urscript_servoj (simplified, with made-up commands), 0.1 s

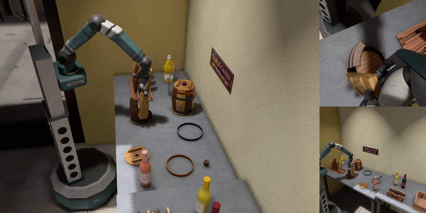R joints 45 39 93 50 -131, 406 -399 210, -7 -57 -82, 3 82 -57, 10, tips 18 28 108, 18 60 107, 6 46 63. Torso joints 781. Base. Camera -247 -1673 1169, 42 70 -58, 86 -51 1
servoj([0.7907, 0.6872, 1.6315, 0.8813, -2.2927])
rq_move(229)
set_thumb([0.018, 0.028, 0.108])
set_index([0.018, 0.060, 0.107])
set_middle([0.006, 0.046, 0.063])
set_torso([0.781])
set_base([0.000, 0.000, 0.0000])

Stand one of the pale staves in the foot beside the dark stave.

servoj([0.7827, 0.6794, 1.6500, 0.8600, -2.2408])
rq_move(255)
set_thumb([0.017, 0.032, 0.104])
set_index([0.019, 0.056, 0.105])
set_middle([0.006, 0.045, 0.063])
set_base([0.000, 0.000, 0.0003])
